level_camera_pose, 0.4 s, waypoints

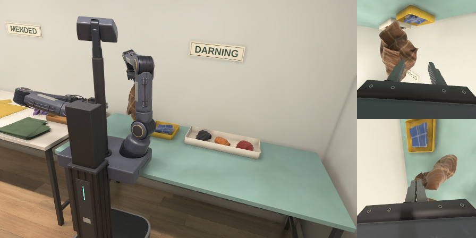R -261 412 1541, 12 87 48, -22 50 -84, 2. L -490 607 1570, 93 17 33, -33 0 94, 55. Base. Camera 861, 3 40 92, 100 -8 0
R435603635512587548478550416002 L377652642593517533467500594055 B500500500

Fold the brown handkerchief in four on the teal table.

R435603635512587548478550416003 B498551501
